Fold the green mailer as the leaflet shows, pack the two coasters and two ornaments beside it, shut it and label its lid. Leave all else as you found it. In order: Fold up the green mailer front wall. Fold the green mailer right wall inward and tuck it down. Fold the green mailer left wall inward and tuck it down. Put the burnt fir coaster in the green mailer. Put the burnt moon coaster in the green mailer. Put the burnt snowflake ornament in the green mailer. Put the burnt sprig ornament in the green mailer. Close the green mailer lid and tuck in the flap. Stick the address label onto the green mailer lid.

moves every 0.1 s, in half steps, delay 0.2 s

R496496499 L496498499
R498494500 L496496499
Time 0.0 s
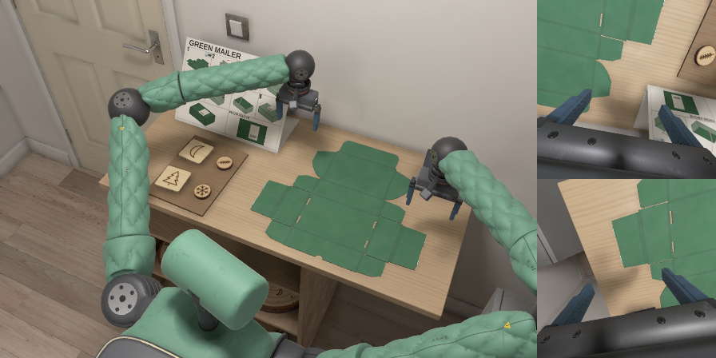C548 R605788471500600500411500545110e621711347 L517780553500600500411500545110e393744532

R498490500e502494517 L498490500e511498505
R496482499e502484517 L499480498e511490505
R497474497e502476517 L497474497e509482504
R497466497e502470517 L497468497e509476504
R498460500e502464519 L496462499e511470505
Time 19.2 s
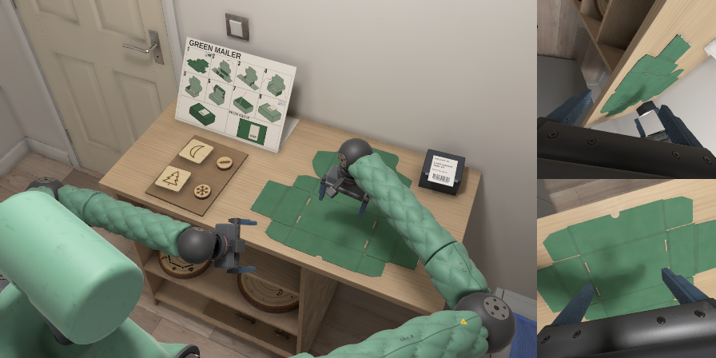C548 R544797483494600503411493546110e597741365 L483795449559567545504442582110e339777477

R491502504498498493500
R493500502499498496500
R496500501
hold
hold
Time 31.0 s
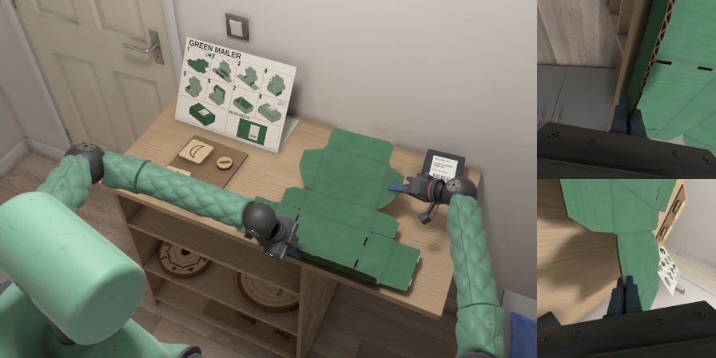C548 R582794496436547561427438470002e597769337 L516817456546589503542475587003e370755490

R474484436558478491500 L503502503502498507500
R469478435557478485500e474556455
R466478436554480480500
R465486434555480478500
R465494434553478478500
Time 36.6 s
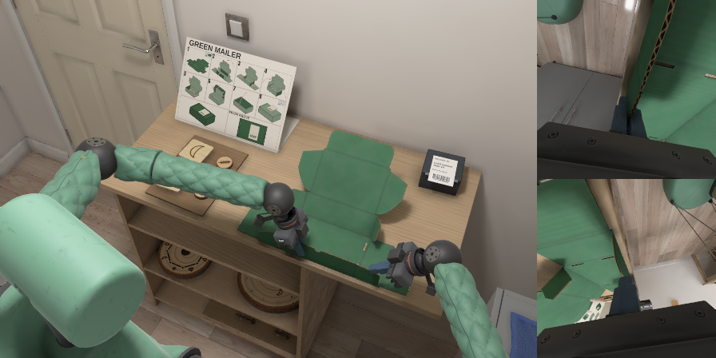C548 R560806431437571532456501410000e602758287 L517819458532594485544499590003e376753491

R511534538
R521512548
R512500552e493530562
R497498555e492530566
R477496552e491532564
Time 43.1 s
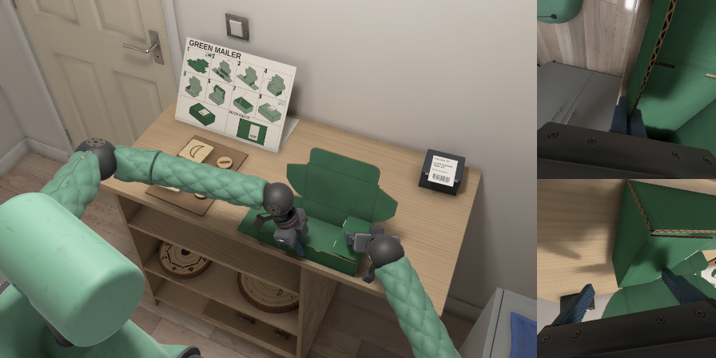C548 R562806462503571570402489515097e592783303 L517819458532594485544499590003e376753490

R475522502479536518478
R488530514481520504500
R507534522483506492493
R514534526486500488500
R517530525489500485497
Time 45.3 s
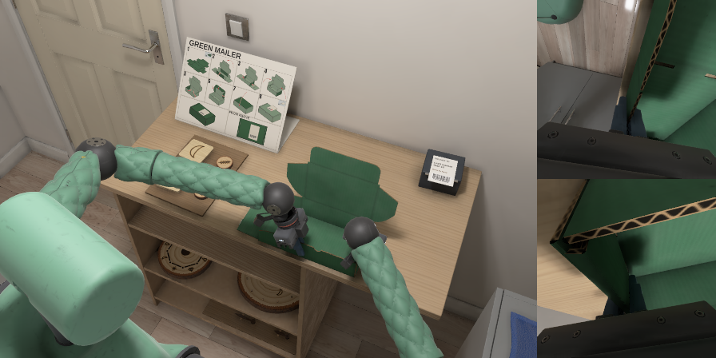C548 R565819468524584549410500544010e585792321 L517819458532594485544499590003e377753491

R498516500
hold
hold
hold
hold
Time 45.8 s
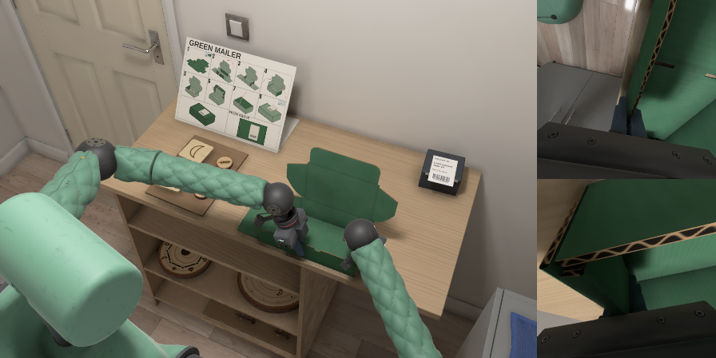C548 R565821468524584548410500544010e585793321 L517819458532594485544499590003e377753490

R498504500502500499490 L499498498500500500523
R498498500 L493494502499500498540
R498496500 L466488521494500490540e454504501
L436482542490500481540e403510499
L424480551491500479529e388510495
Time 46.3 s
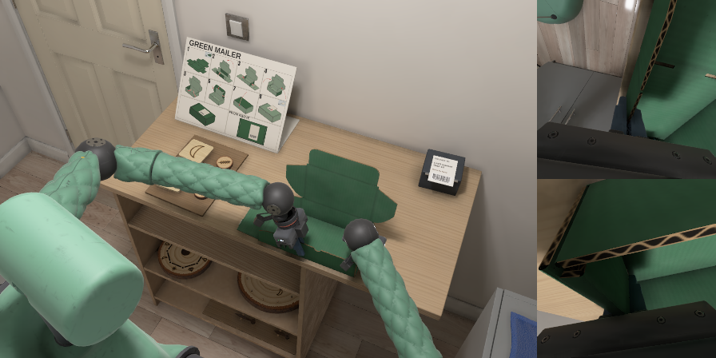C548 R565821468523584548410500544009e585793321 L516818459533593484544500590019e372753491

L426486552492500482525e403508491
L436490550
L451496550
L483498553
R500498500 L516500553
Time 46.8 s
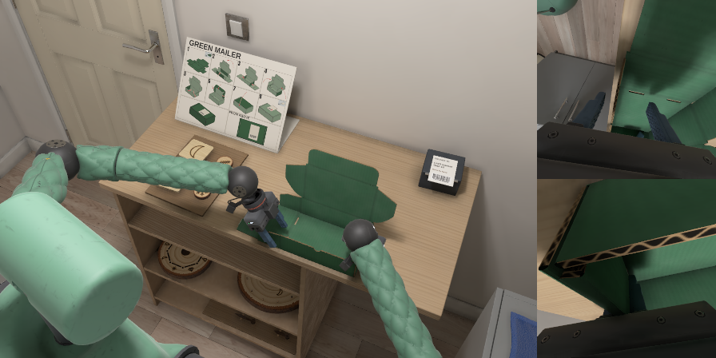C548 R565821468524584549410500544009e585793320 L498815473545587479544499590068e347753489

L542498541
L553498527
L556498505e565504505
L547496491500500498500e557502503
L530494489e537504501
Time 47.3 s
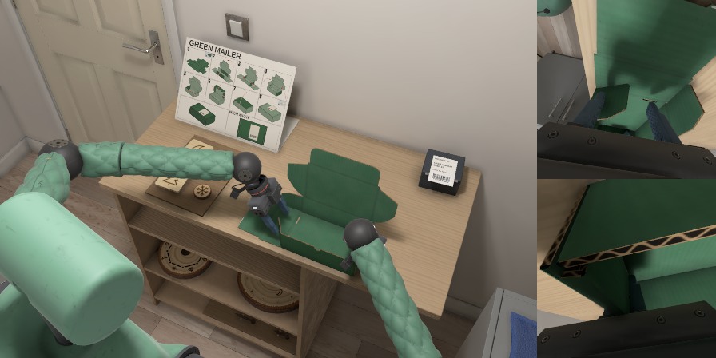C548 R565821468524584548410500544009e585793321 L506815484545587478544500590068e357753490

L501496496500500500517e511506498
L456498512e472504497
L420498524500500500536e435500495
L403498534500504498500e424498492
L414496541500510498509
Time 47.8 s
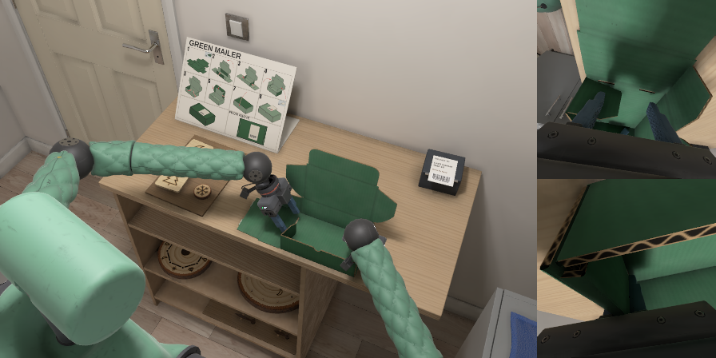C548 R565821468523584548410500543009e585793321 L505815485545587478544500590091e352752490

L447498551500514500500
L482498555500516502500
L520498536500514502500
L544498506500508500494
L543498474500498500500e548504505
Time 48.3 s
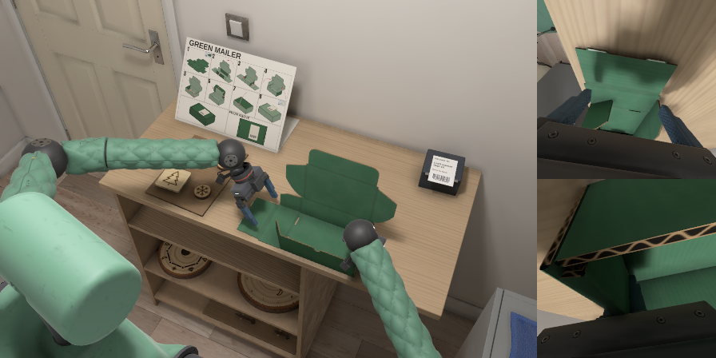C548 R565821468524584549410500544009e585793320 L491815498542586473554500584110e346752490

L530496454500490500472
L521494449502486499500
L515496454500486498474
L519498463500488500500
L526498471500490500490
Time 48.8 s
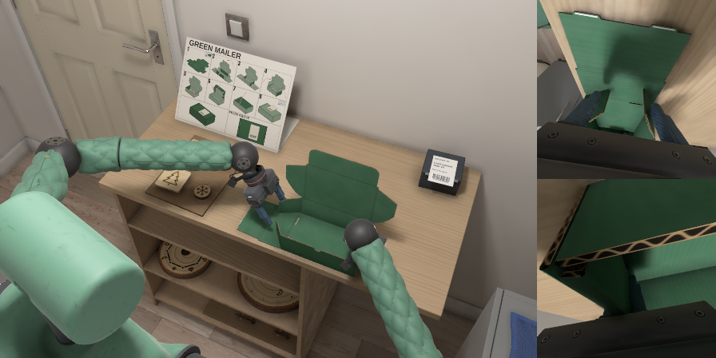C548 R565821468523584549410500543009e585793320 L501815489544586476549499587072e351752490

L538498472
L545498474500498500514
L550498473500500500500e559504502
L548496473500500500537
L538496478
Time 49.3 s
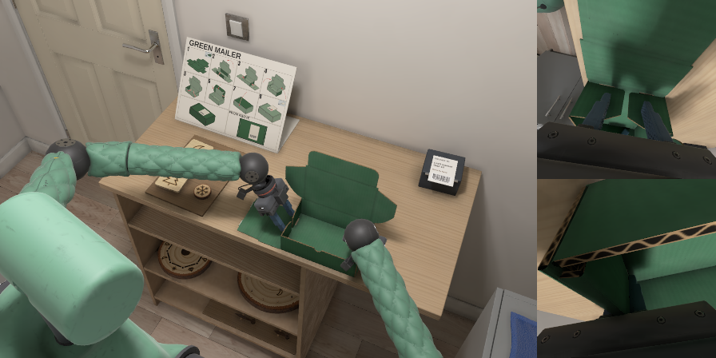C548 R565821468524584548410500544009e585793320 L511815482545587479543500590064e361753491

L524496485
L513496491
hold
hold
hold
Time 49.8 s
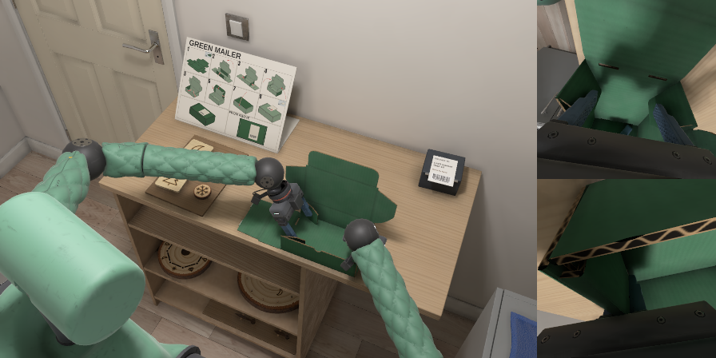C548 R565821468524584548410500543009e585793320 L519815478545587479543500590091e368754491

L484486506500500498490
L470472513498498500490
L454460520494488499490
L441456521492474498490
R498496500501500502500 L429460522486460497460e425492496
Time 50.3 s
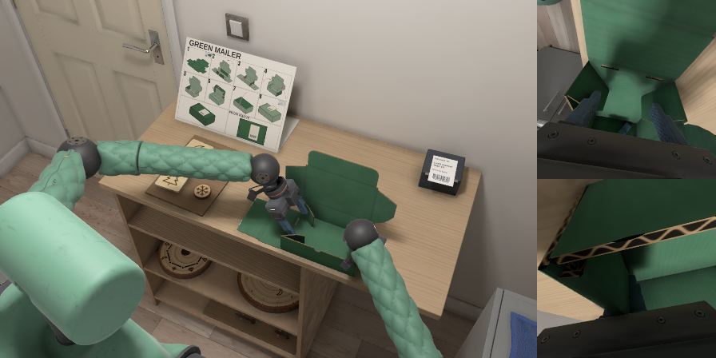C548 R565821468524584548410500544009e585793320 L513811481546586479540501592081e361752491

R499496498505500505500 L427468521479450495460e416494492
R500494498504500507500 L429482522475446494462e415510484
R500496498504500507500 L435492521475446494474e423518479
R500496498504500507500 L439498522473448493500e428520476
R499494498504500509500 L439500522473448491494e430518475
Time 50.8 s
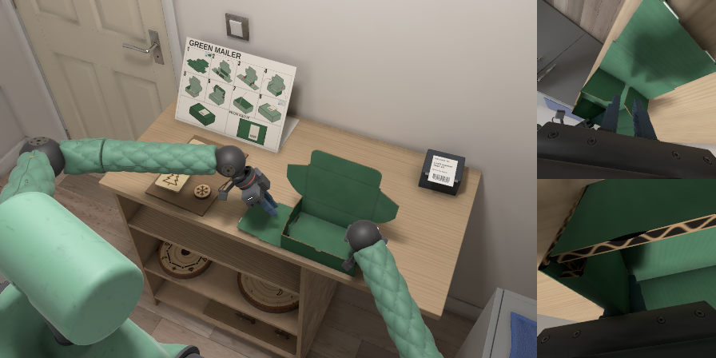C548 R566821468520584551410495543009e585793318 L495804487558580487496519598014e337751488

R498494500504500509500 L439500524473446491500
R498494500504500507500 L440502520473448491500
R499494498503500505500 L441508521473448491500
L443514521471448491493
L448530518472450489500
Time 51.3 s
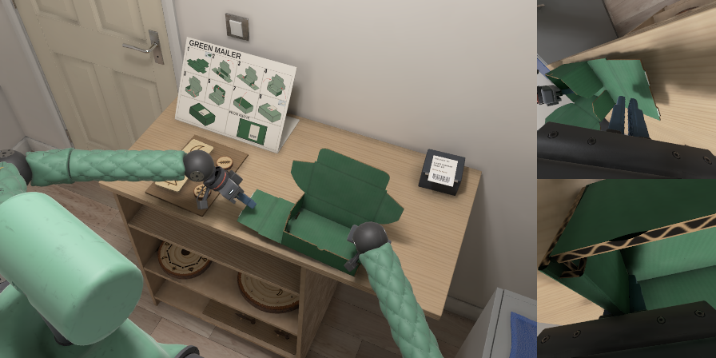C548 R566820467514583554411487543009e586793316 L478805493568574499453544576007e316755479

R500498500 L455548518472452489500
L470560513472454489500e477544470
L489562503474462490500e495548476
R499496498501500502500 L519540490485478492500e523546489
L543512477497492497510e544536505
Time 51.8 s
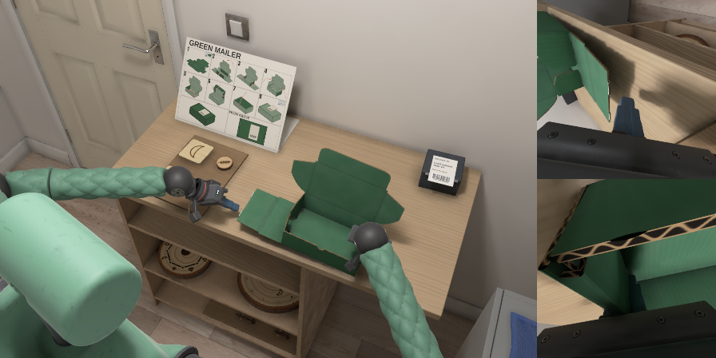C548 R566820468514583553411487543009e586793316 L469819497572568511433565536000e306765470

R500498498 L554476472499498498506
R500500498500500500500 L551448475499500498507
R499498498499500496500 L551432477501502502500
R496498499496502491500 L548434479506500510529
R496498499495502488500 L550436479513500524500
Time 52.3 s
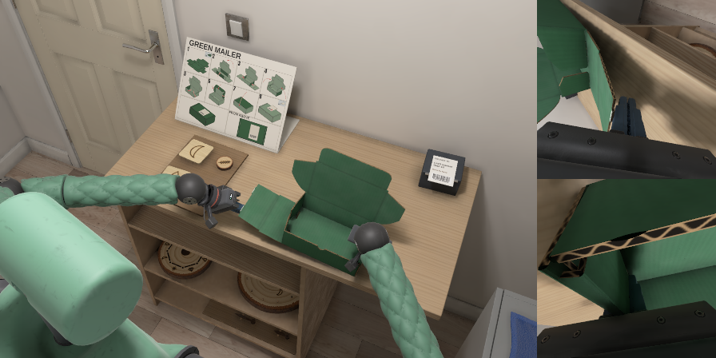C548 R566820468514583554411488543009e585793316 L482812492573567512433567532012e316770473

R496498499495500488500 L554442480519500540518e619460560
R496498499495500488500 L562450480524500547500
R496500499495498488500 L569456478524500547500
R499498498496498491500 L563472478517500533500
L550486481508500518505
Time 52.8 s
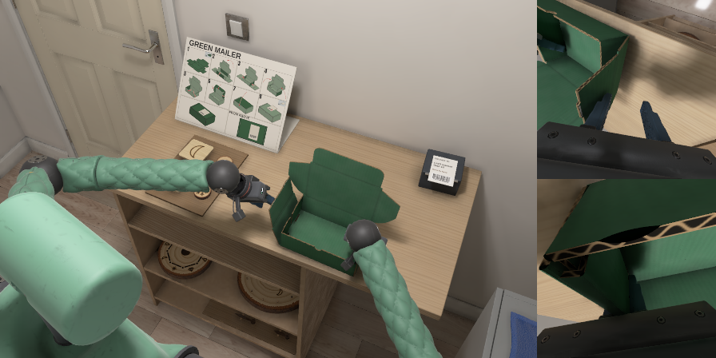C548 R565821468522584549410498544009e585793320 L498798487547585525416535541048e348760487

L539502483507500512500
L537512482508498508503e569500502
L533528483509498506500e560508498
L528538486511500505500e549516493
L522544495511498505500e539518493
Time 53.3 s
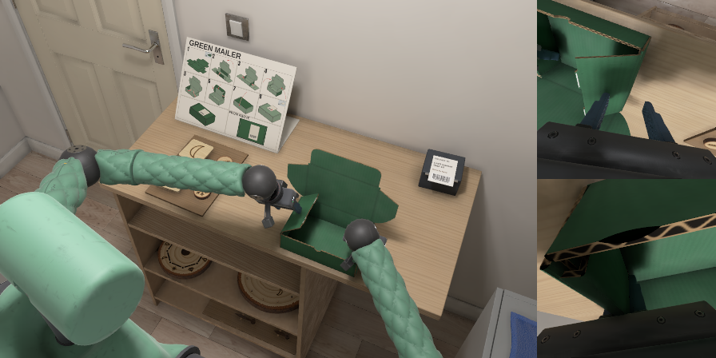C548 R565821468524584548410500544009e585793320 L510800482536588532412520543055e367759489

L517542504510498502500
L514542512510500502500
L510540519509500504500
L508534525511498507500
L507532529513498507496
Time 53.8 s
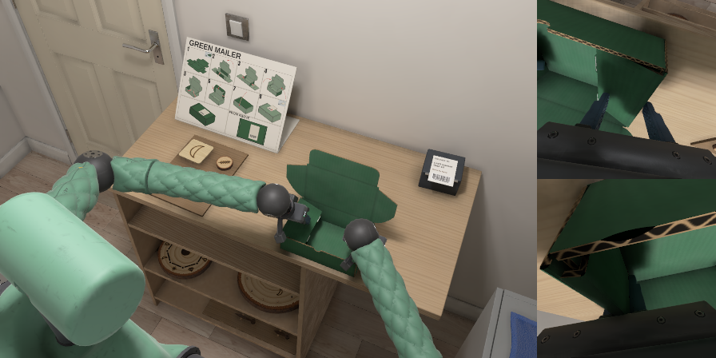C548 R565821468524584548410500544009e585793321 L516812484532586541411513544055e374763487

L505528530512500511500
L503522530511500513493
L497510522508500510500e524490502
L487500511503500503476
L482496506
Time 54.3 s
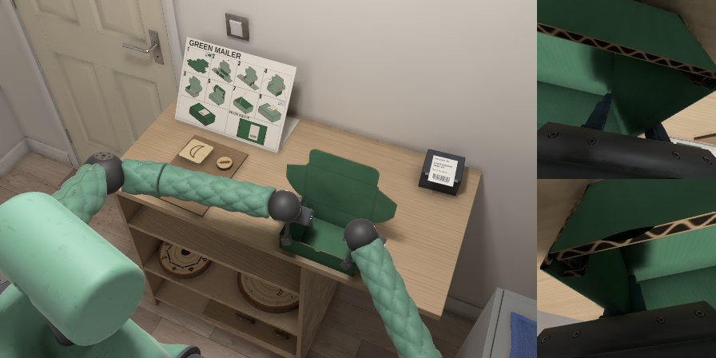C548 R565821468524584548410500544009e585793321 L517819491524584549410500544047e380762487

L485494504502498500472
R500496498 L489496503501498502500
hold
hold
hold
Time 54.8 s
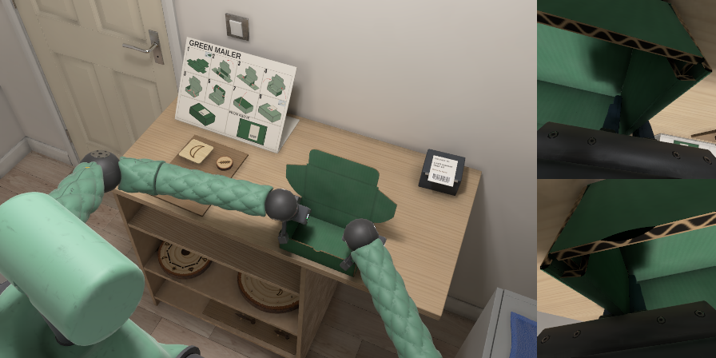C548 R565821468524584548410500544009e585793321 L515818493525584549410501544009e377762487

hold
hold
L499500498500500500507
L499504498
L499510498
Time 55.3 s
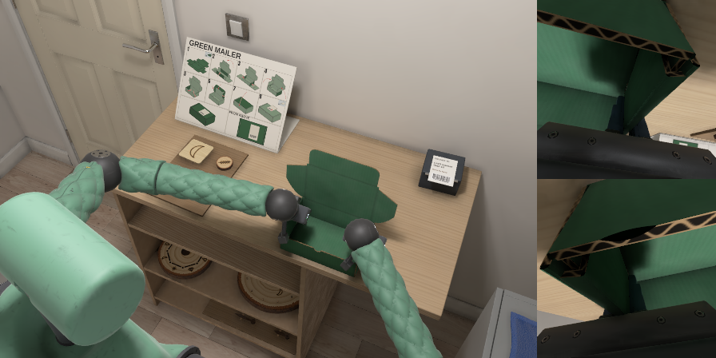C548 R565821468524584548410500544009e585793321 L515818493524584550410499544009e378761487

L499516498
L499520498500500500507
L498520500
R496496499502500499500 L498518500
hold
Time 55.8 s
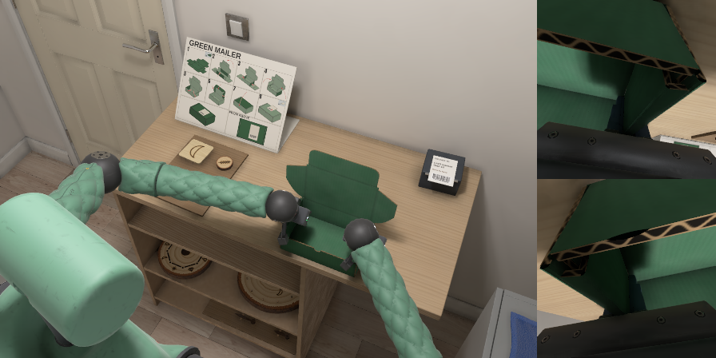C548 R565821468524584548410500544009e585793321 L515821493524584549410499544010e378763487

hold
hold
R498496501 L498498500500500500500
hold
hold
hold
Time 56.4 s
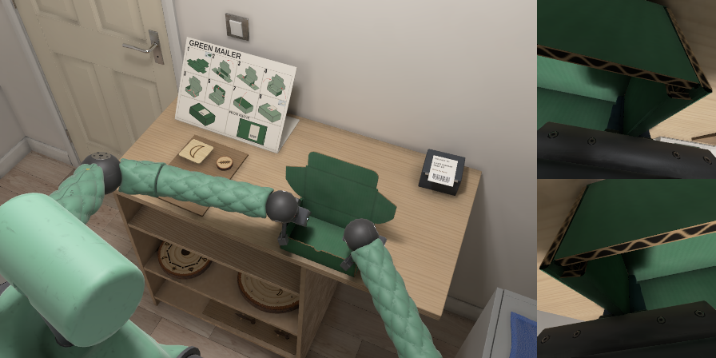C548 R565821468524584548410500544009e585793321 L515821493523584549410499544009e378763487

L497496497
L497496497500500500500
hold
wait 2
L498496500500500500517
hold
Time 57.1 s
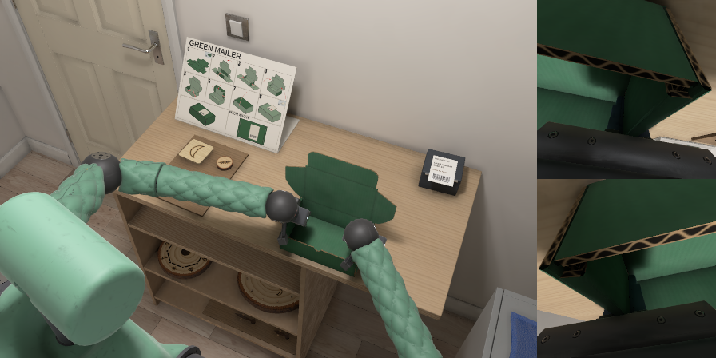C548 R565821468524584548410500544009e585793321 L515821493523584549410499544009e378763487

hold
hold
L493482488502500499507
L482452465502498499500
L470428456498498501513e491478510
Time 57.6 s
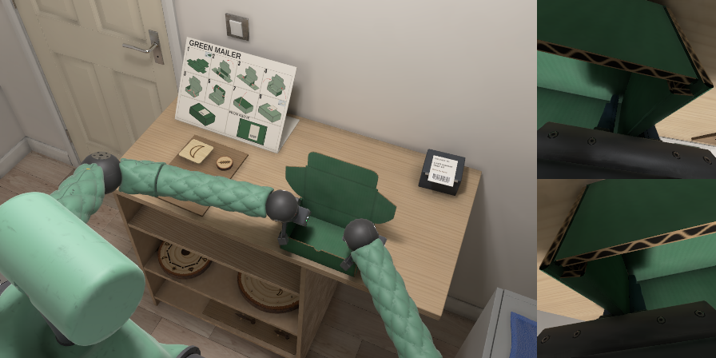C548 R565821468524584548410500544009e585793321 L514820492524584549410499544033e377763487

L458416459493500504500e482466514
L440428483482498508524e464466514
L420454516465498516500
R490498508 L408474539456498520524
R478498523 L404478549456496520500
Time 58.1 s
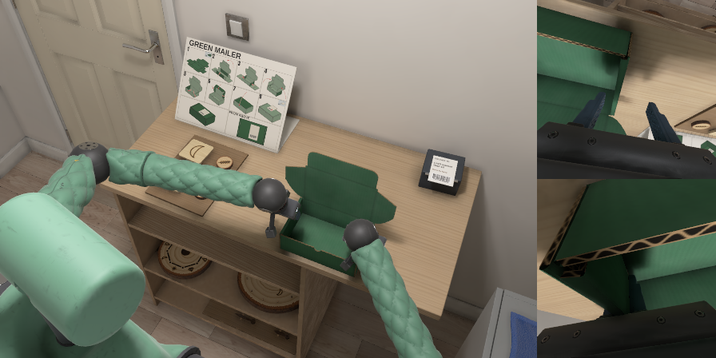C548 R565821468524584549410500544009e585793321 L501803486517591537410500543070e368755490

R469498536 L404484549463498518514e440482502
R468496540 L404488549468498515500e440482500
R468496538 L404492549474498512505e437486497
R467496535 L406498547484498508500e438492493
R467496535 L406502549e433494490
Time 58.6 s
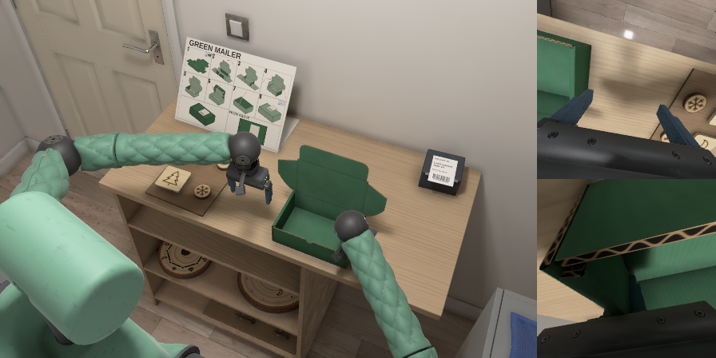C548 R558821477524584548410500544009e581796330 L476800499502600505409500542109e348750490

R469498536 L406508549498500501500e429494487
R468496538 L405510551e430496483
R470496538 L407510552e434494482
R468498538 L407510552500498500500e437494481
R469498536 L408512550e437496479
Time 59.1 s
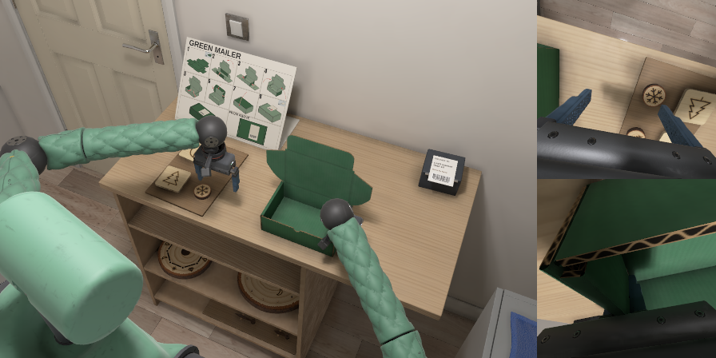C548 R550821487524584549410500544009e575799342 L450802513500600501409500541109e326747486

R471498536 L410510548e445492480
R469498536 L408510550e446492479
R479498526 L410508548e453492480
R491496512 L412510549e459490482
L431506537e474494488
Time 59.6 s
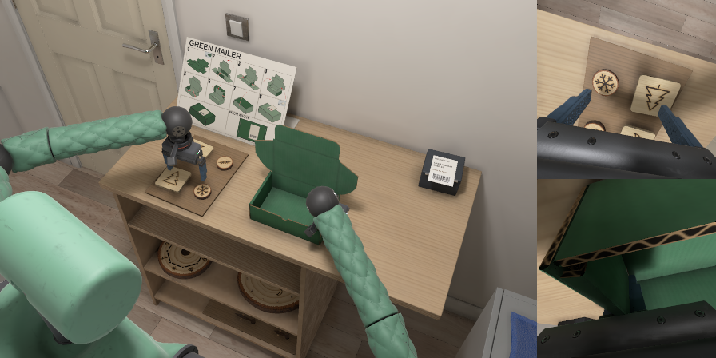C548 R542821497524584548410500544009e569801353 L424806528500600501409500541109e307743479

L470500513e495502497
L494498501
R501498496500500498500
R500498498
L500496498500498500500
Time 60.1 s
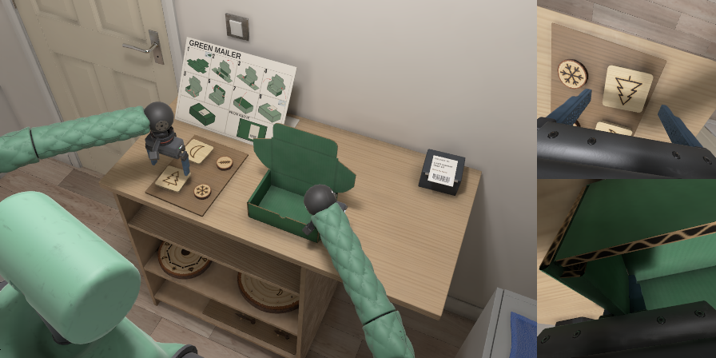C548 R542821497524584549410500544009e569801354 L415807533500600501409500540109e301742476

hold
hold
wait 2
L505496495
hold
L503496495
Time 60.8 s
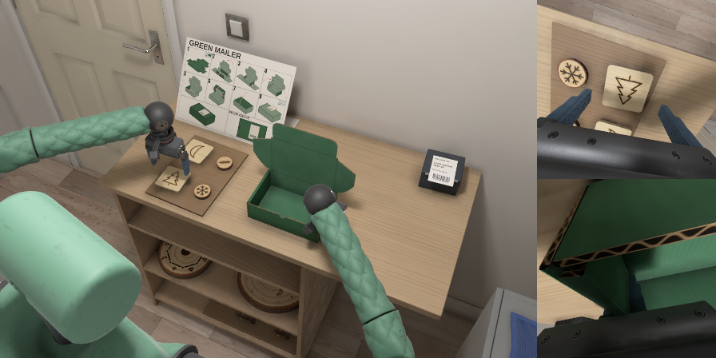C548 R541821497524584548410501544009e569801354 L415807533500600501408500540109e302742476

hold
hold
L500502498
L498528500
L498554500
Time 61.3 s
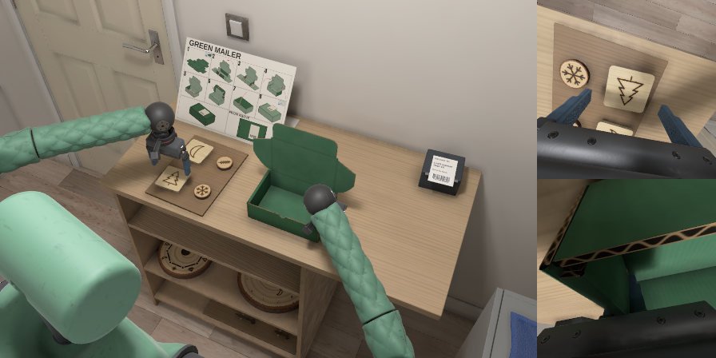C548 R541821497524584548410501544009e569801354 L416807532500600501408500540109e302742476

L498558500
L498546500
L500526498
hold
L501496496
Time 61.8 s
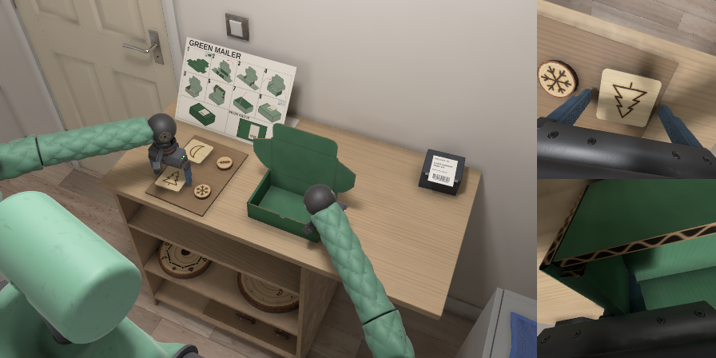C548 R541821497524584548410501544009e569801354 L415820533500600500408500540109e303747476

L501494496500498500460
L500496498500498500460
L500496498500500500460
L500496498502500500460
L501496496502500500490
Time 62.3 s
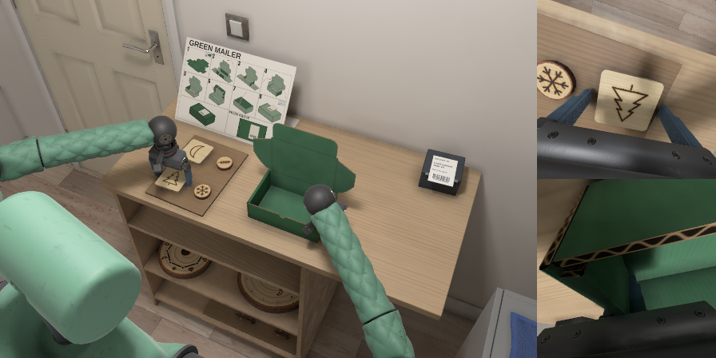C548 R541821497524584548410501544009e569801354 L415821533500600500408500539090e303747476

L501496496500500500490
L500496498500500500490
hold
hold
hold
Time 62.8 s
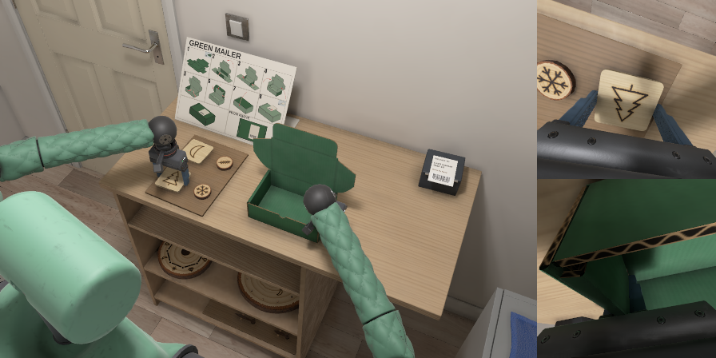C548 R541821497524584548410501544009e569801354 L415821533500600501408500539089e303747475

hold
L503454497
L510416492e511476513
L538412478500502500500e528478521
L566436465e553494529
L589456456500502502500e572506534
L598472452e580512534
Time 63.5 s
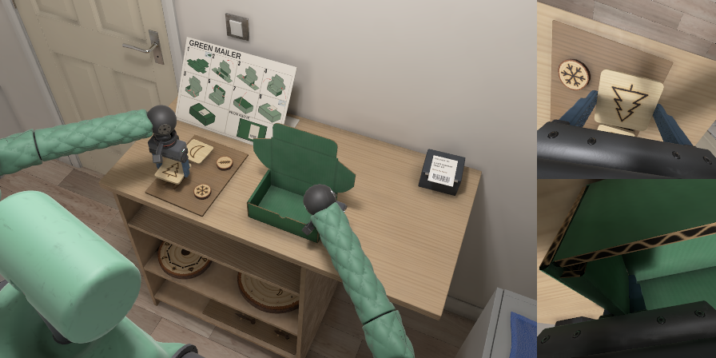C548 R541821497525584548410501544009e569801354 L421806530501600501408500540089e306743479

L598480452500502500500e585514533
L600482452e588518529
L599484456500502500500e592514528
L601484459
L608486462500502498500
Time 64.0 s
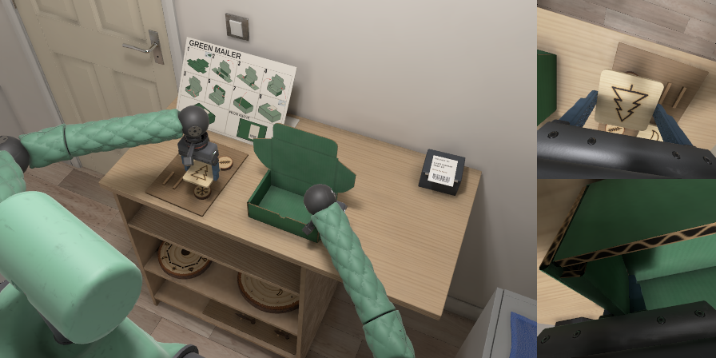C548 R542821497524584548410501544009e569801354 L447800518500600501409499541089e327745487

L607490466
L608492469
L606492470500502500500e612506513
L608492471e615502509
L604494472e615508503
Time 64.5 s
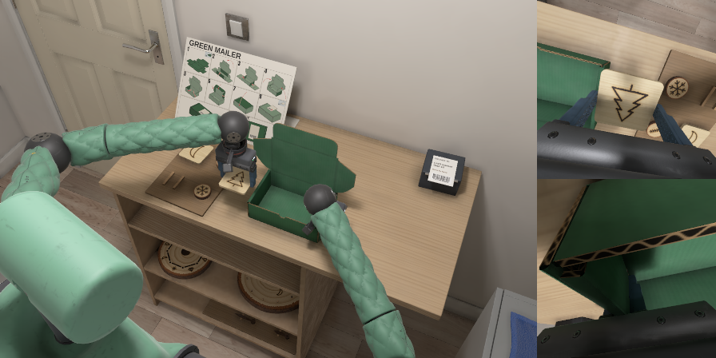C548 R542821497524584548410501544009e569801354 L476798509500600501409500542089e354748492

L604502472e612510498
L592516475
L558546483
L525574492
L505588497
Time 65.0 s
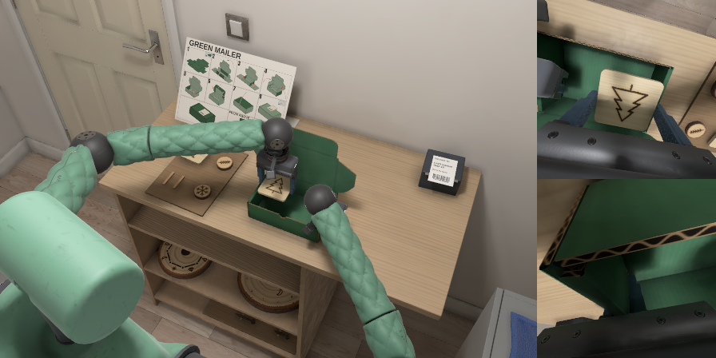C548 R542821497524584548410500544009e569801354 L504801503500600500410500543089e378751491

L496586499e514540485
L496568499
L498542500
L497520497
L496502499500500500513
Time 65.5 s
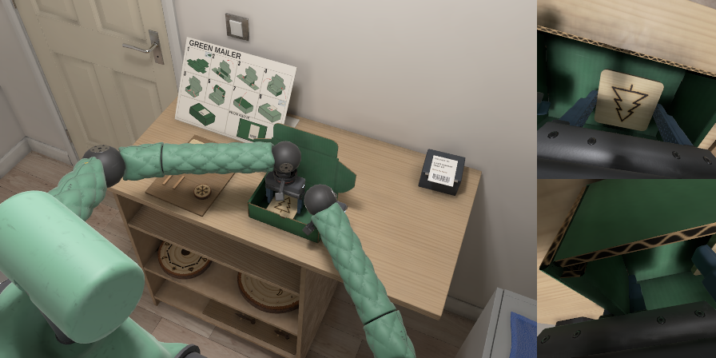C548 R542821497524584548410501544009e569801354 L506822502500600500410500543089e380760488

hold
hold
hold
hold
hold
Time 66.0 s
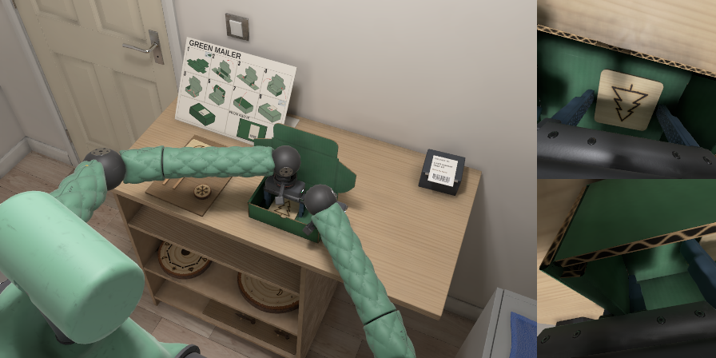C548 R542821497524584548410501544009e569801354 L506824502500600500410500543102e380760488

hold
hold
L494498499
L494498501
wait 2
L499454498
L499410498
L498390500e509454514
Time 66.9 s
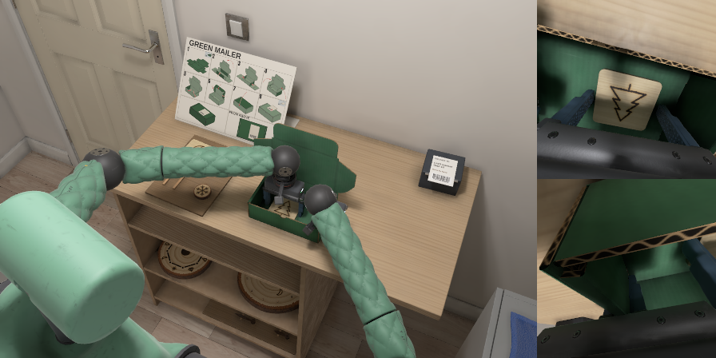C548 R542821497524584548410501544009e569801354 L505823502500600500410500543102e379759488

L492400500e505456514
L466420514500502500500e483466512
L436448528500502500503e453480509
L414474541500502500500e433486506
L408494541500504500505
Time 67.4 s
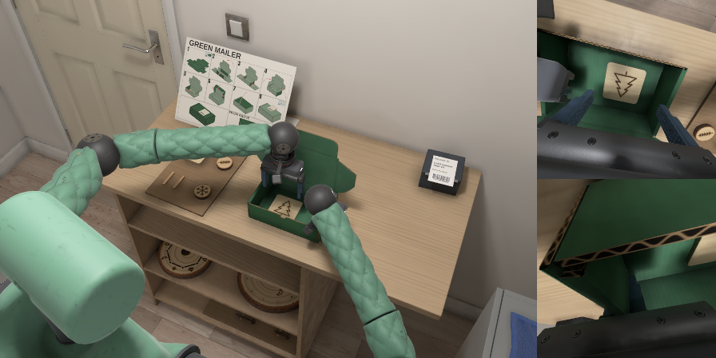C548 R542821497524584548410500544009e569801354 L500799505500600501410500544102e372748492

L405500543
L408500541500502500500
L409500544500502500500
L411500544500502500500e438494493
L414502551500502500500e444492493
